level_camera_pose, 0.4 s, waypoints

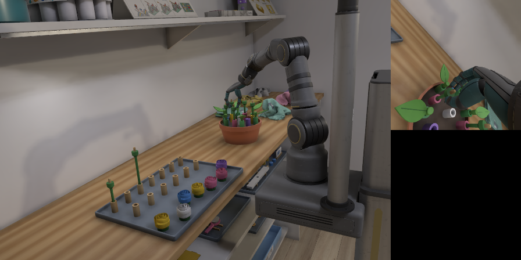R 145 342 1421, -1 100 0, -86 -1 51, 24, tips 13 21 104, 21 57 105, 6 57 105. Base. Camera 524, -2 30 95, 100 8 0
R536585605499600500414499551024t500500500i500500500m500500500 B500500500

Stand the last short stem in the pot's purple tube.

R525577598499600500414499550031t500496500i500504500m500504500
